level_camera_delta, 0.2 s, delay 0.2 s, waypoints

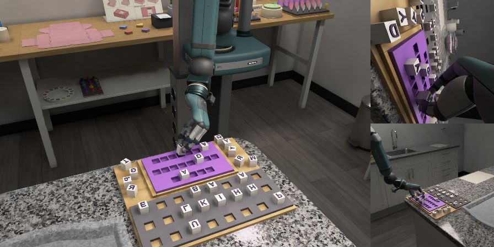R -8 515 690, -55 76 -36, 41 -13 -90, 6, tips 15 33 124, 15 63 125, 7 44 69. Base. Camera 561, 0 54 84, 100 0 0

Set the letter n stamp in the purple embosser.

R497507494523502493494t500502499i500496499m500500501 B500500500
